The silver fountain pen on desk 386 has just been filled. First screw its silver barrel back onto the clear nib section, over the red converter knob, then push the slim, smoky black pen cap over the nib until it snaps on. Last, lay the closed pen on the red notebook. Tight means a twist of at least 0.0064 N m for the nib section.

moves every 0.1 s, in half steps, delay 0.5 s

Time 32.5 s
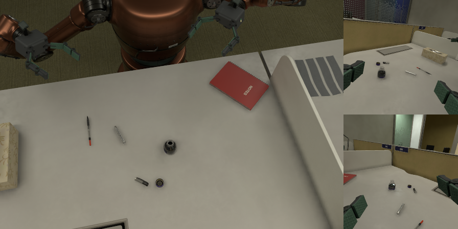C562 R415724417581511443449465421138e353794494 L539721442439520423423509563138e645744536

hold
R500494502 L500494502
R500482504e498484504 L500482504e498494496
R499464506498500500500e497466508 L499464506498500500500e499482494
R499446506e495448510 L499446506e497466494
R499430506e491432507 L499430506e496450496
R500426504e489424505 L500426504e496438498
R500428502e491426507 L500428502e496434502
R498434502e495430510 L500434502e495436506
R500436500e495432511 L500436500e495436508
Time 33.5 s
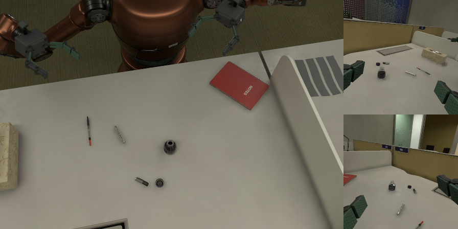C562 R415721418581511443449465421138e353790495 L538718442439520423423509563138e645742535

R500438500e495432511 L500438500e495438508
R500438498e495432510 L500438500e495438506
R500440498e495434510 L500440498e495440506
R500444498e497436512 L502442498e495444506
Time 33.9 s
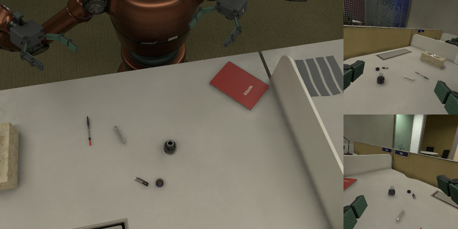C562 R415710418581510443449465421138e351779495 L538708443439520423423509563138e644733535

R500444498e497436512 L502444496e494446503
R500450498e498438516 L502450498e494454503
R500460496e500446518 L500462496502500500500e494464501
R500478496502500500500 Le494482497
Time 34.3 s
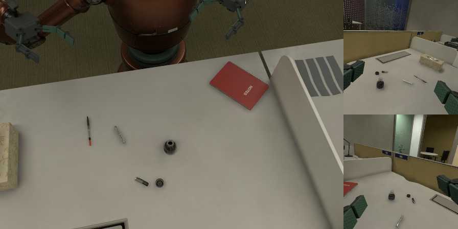C562 R415700418581510443449465421138e351769497 L538697443439520423423509563138e643724536

R500490496 L500490496
hold
hold
hold
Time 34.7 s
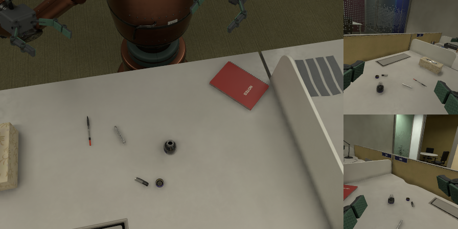C562 R415692418582511443450465421138e350760499 L538690443439520423423509563138e642717536

hold
R502510496506504503460 L489508495506498501460
R505526492512508503460 L477518485512494499460
R507544487519512506460 L464530476518492500460e503396474
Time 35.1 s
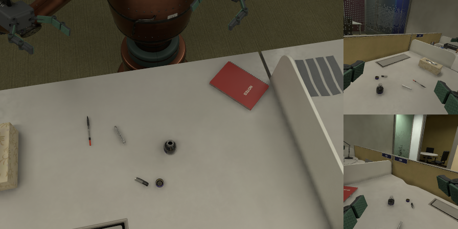C562 R415691417582511443450465421138e350757500 L539689442439520423423509563138e642716536

R508556483523514507460 L457538469522490500460e499402450
R508562479527516507460 L455544467524488501460e491438415
R511568477529518509460 L452548463528486501460
R513580473533522510460 L442556455532482501460
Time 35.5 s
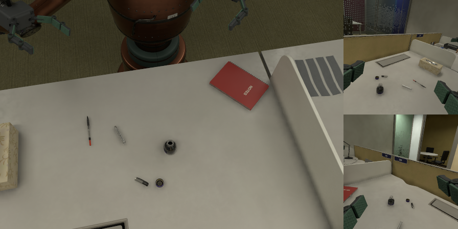C562 R415691417581512443449466421135e350757501 L538689442439521423423508563136e642713535

R513594469539528512460 L429564450536480500460
R516608466545534513460 L418572443540476500460
R518626460551540514460 L404584435546472499460
R521642454555548516460 L393594428551466497460
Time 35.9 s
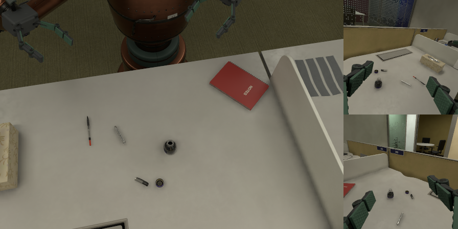C562 R417699414576521439444474421101e347754504 L532695437443529423420501560103e642702525

R522652450555554516467 L386602421553462498465
R522658448554558518500e476384429 L380606418553458496500
R522658450552562518500e491382398 L382608419553456496500
R521654452548564517500e510396374 L382608421551454495500
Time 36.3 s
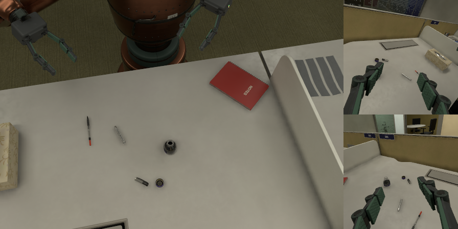C562 R419713409566538435435486426065e342746507 L522704430451543425414490551067e632703496

R515650453542564519500e529432362 L382610421549452495500
R511640459534558516500 L382610421547450493500
R508622467527546515500 L380610420545448493500
R507598477517534510500 L380608418543448491500
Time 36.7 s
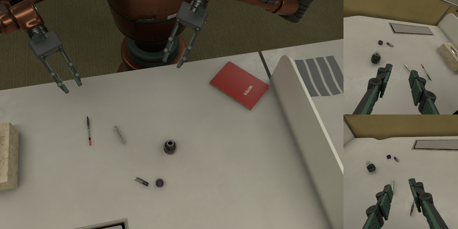C562 R423739401542564435416500446027e338730500 L503721417467565432406480526027e608704465

R505570489 L380608418539446490500
R504544496 L386606421537446490500
L393602428531450489500
R502510500502500500500 L402598435527454489500
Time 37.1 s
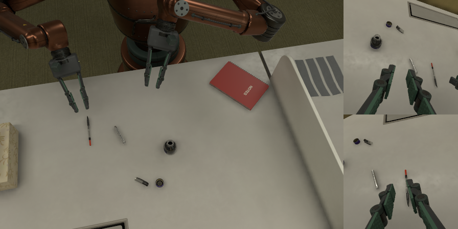C562 R425758395519578440404501471028e342724481 L488735406483580443402480501028e579705449

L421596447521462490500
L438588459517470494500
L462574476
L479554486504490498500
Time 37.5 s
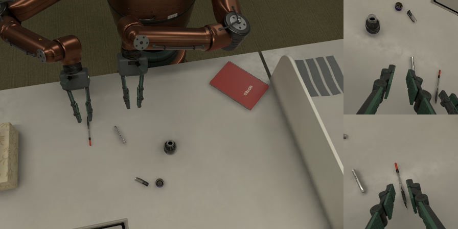C562 R426769393510582443402499483028e346728476 L470751394502591459405489470027e547707444

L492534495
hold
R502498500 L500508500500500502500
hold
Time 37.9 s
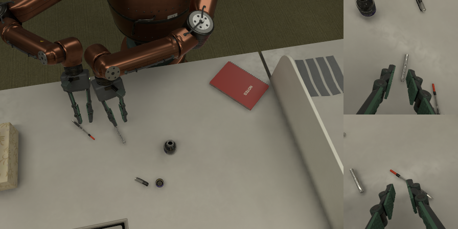C562 R426770393509582444402499483028e346728475 L457765386516595473413500450028e522707447

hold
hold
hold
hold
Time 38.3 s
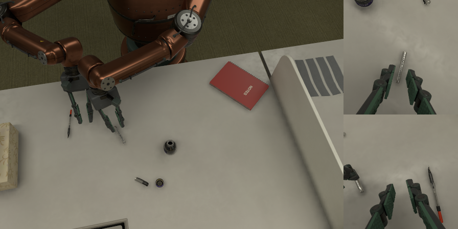C562 R426770393510582444402499482028e346728475 L456770385517595474414501449028e519708448

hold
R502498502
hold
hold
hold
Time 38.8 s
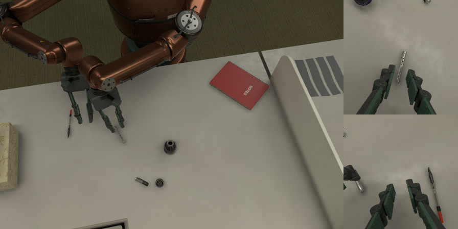C562 R426770393510582444402500482028e346728475 L456770385516595474414500449028e520709448

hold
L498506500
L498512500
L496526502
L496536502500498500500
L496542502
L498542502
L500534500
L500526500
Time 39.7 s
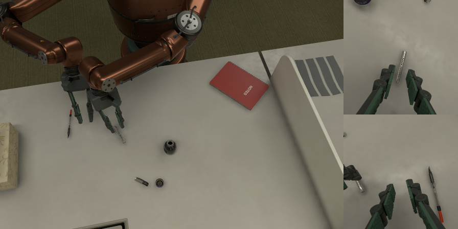C562 R426770393510582444402499482028e346728475 L456772385516595474414500449028e519709449

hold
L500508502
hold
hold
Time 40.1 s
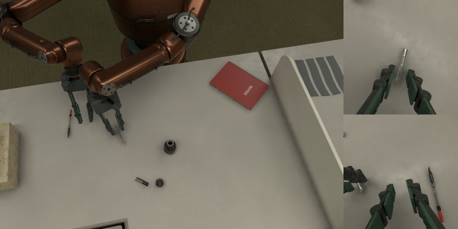C562 R426770393510582444402499482028e346728475 L455778385516595474415500448028e518712449

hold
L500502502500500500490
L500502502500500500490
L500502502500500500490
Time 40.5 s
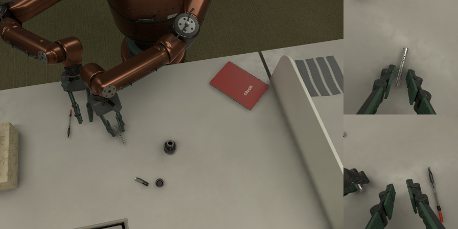C562 R426770393510582444402499482028e346728475 L455779385516595474415500448027e518713449

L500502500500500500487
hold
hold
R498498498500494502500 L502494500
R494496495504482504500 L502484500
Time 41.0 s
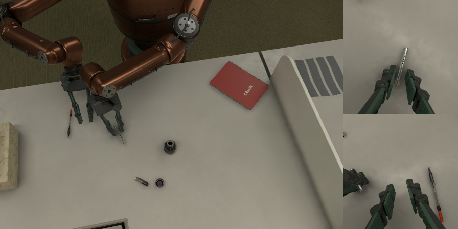C562 R426770393510582444402500482028e346728475 L455779385516595473415500448017e518713449

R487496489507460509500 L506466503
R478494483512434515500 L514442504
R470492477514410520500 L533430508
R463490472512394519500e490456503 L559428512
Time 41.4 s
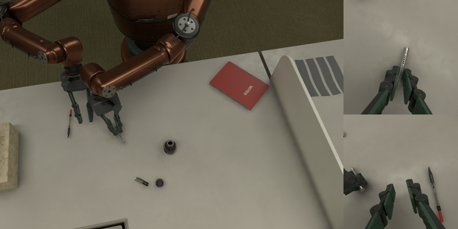C562 R426770393510582444402499481028e346728475 L455779385516595474415500448012e518713449

R461488470510384515500e499478492 L580434519
R461488470505380511500e510502481 L606442524
R459486467502376504500e524522464 L624450528e635502483
R459486467496372498500e536536450 L634454529
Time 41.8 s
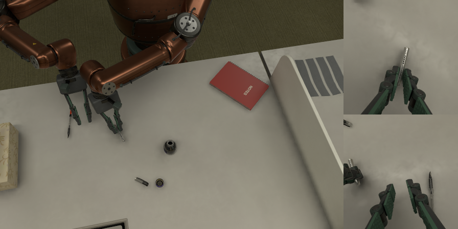C562 R423769391520587454413494451028e344723477 L457772386516595473415500448012e521710448

R459488469493368493500 L635458531e641488497
R463490472489364491500e555520420 L618464527e620476503
R466494480485360494500 L594472522e594474506
R475498489483358504500 L561482517
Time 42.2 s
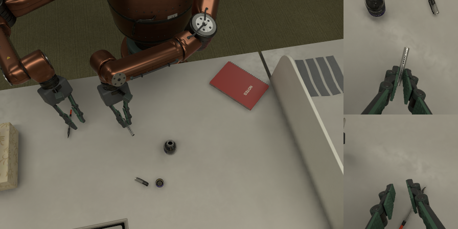C562 R416768386537590475457493410028e345721475 L472763389516595473415499448012e537709445

R484504500482356514500
R491510509485356525500e571450407
R496512516489354529500e566426413
R496512518495360528500e563416420
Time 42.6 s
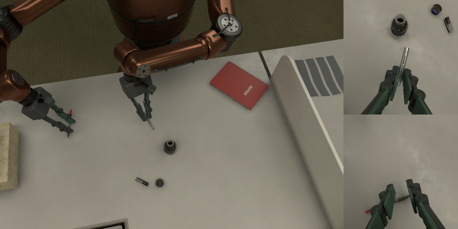C562 R411767382548588498514490402028e352726464 L488758392516595473415499448012e557707444

R494510517501366524500e562412428
R493508513506390519500e554430444
R495506511509414513500e545446459
R495502508507446507500e529468475
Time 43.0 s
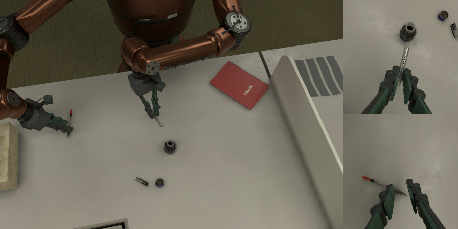C562 R409768383529593525583489445028e362720450 L492757393516595473415500448012e560706445

Re515482488
hold
R500500502 L502500500
hold
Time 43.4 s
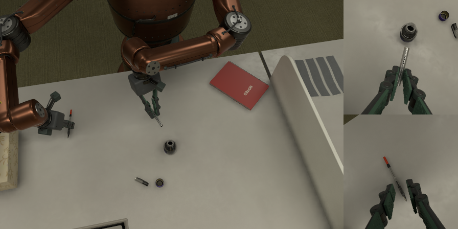C562 R409770385502593536600499499028e370709441 L492757393516595474415500448012e560706445

hold
hold
R502510500
R502522498
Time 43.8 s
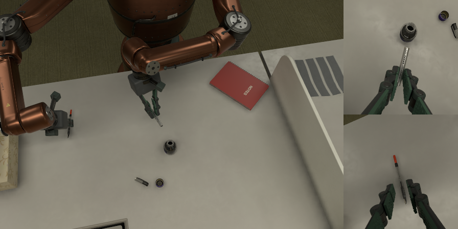C562 R408770385498593537600499507028e372707439 L492757393516595474415500448012e560706445

R502536498
R500546498
R500544498
R500538500
R500524500
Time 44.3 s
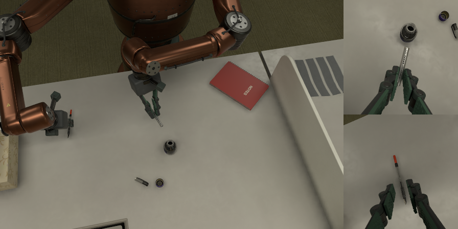C562 R408770385498593537600499507028e372707439 L492757393516595474415500448012e560706445

hold
hold
hold
hold
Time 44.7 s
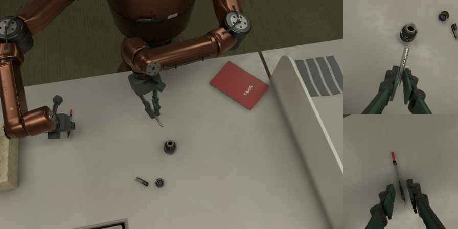C562 R409777385498593538600499507028e373710439 L492757393516595474415500448012e560706445

R500500500500500500481
hold
hold
R502500502
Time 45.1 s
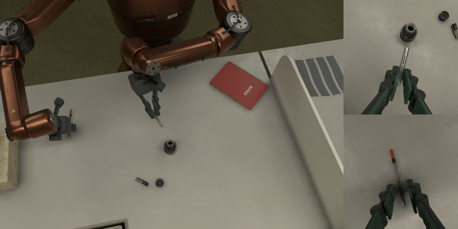C562 R408779385498593537600499507028e373711439 L492757393516595473415500448012e560706445

hold
hold
R500496500 L502498502502502500500
R500488500 L511490507504506504500
R502474500 L525476515509512509500e546484507
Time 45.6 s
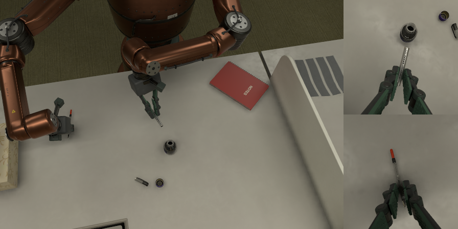C562 R408779385498593537600499507009e373711439 L492757393516595474415500448012e560706445

R512450501500502498500 L549452528518524520500e587476518
R528430501501508492500 L574428540529536531500e618478529
R560420501500518480500 L595408553536548542500
R594420502501528468500 L610396562539556551500e653494557
R631428502501538456500 L617388567536562556500e650494567
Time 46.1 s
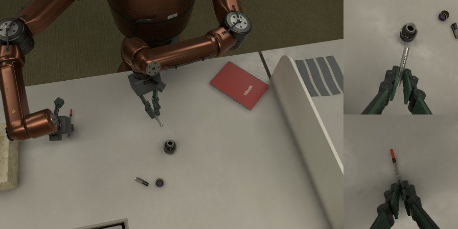C562 R408779385498593537600499507009e373711439 L492757393515595474414500449012e562706445

R653434501504544448500 L621384570534562560500e639488572
R669438502506548442500 L621380570529562564500e625488574
R673438501509550439500 L621380570527560567500e609484572
R675438503510546441500 L618384565523558569500e595486571
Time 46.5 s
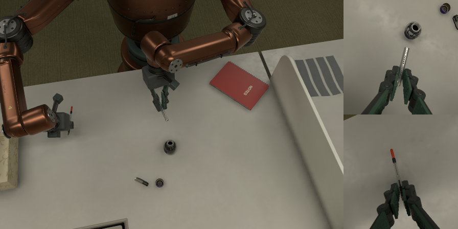C562 R415768385507593537600492500009e373708439 L505745400494599489406491468012e581703450

R674434505510544445500 L610388558519554568500e576488563
R674430507509538451500 L590408542514544560500e550486542
R674426511509532457500 L564432523509534549500e528488523
R672424513510528461500 L534462504506522533500e507490507
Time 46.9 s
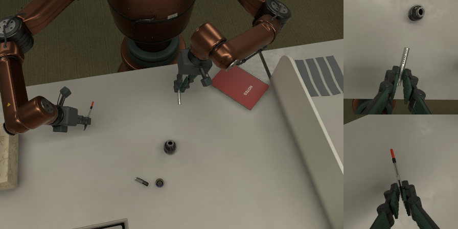C562 R438758384539586533592467478009e373712439 L522728409464593512407465494012e601701460

R671424515510526463500 L513484493e494494495
R671422515510524463500 L501496490e491500493
R671422515510524465500
R665424514510522465500
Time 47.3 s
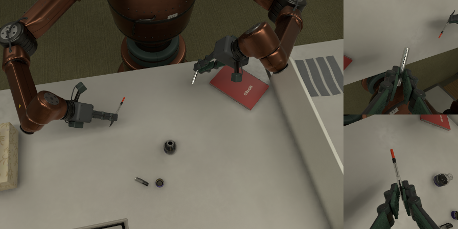C562 R461750384563573526576448461009e374719439 L536715416444578529421440510012e610699467

R654428513509520469500 L500500500
R625442512507516473500
R594456508504512480500
R558474506502508486500
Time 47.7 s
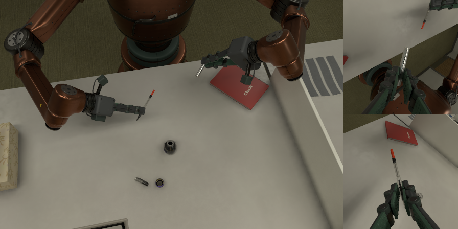C562 R486739386578559520560438449009e380724436 L539712415438570535429431514012e610699467

hold
R512494501500502496500
hold
hold
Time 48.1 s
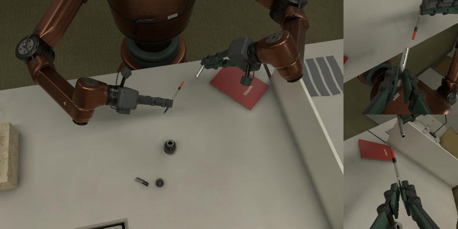C562 R509728388589544514543432441009e389728433 L539712415438570535429431514012e610699467

R500500500
hold
hold
L498500500
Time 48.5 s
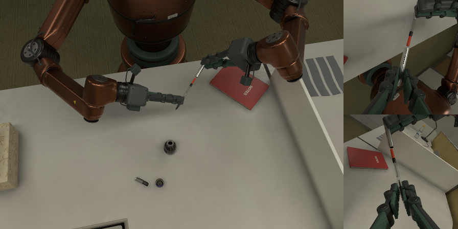C562 R513727388590541513540431440009e390729432 L539712415438570535429431514012e610699467

L496500498
L493502493
L490506485
L484510476
L478516465
L472518459
L469522454
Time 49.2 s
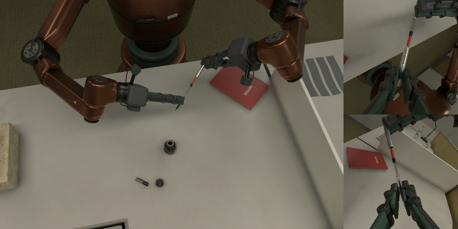C562 R513727388590541513540431440009e390729432 L538712415438570535429431514012e609699466

L469522452
L471522457
L476518463
L481512472
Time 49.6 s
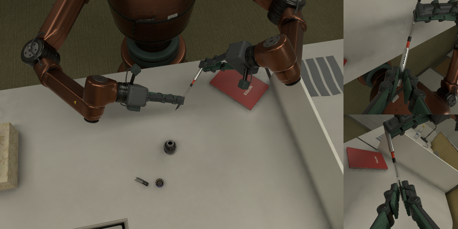C562 R513727388590541513540431440009e390729432 L535714410438570535429431514012e605699463

L486508480
L491506487
hold
hold
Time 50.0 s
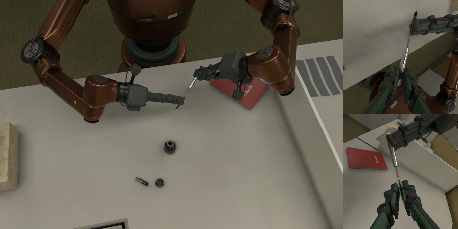C562 R513727388590541513540431440009e390729432 L531717404438570536429431514012e598699458

hold
hold
L498500498
R500498502502498502500 L496500496498502498500
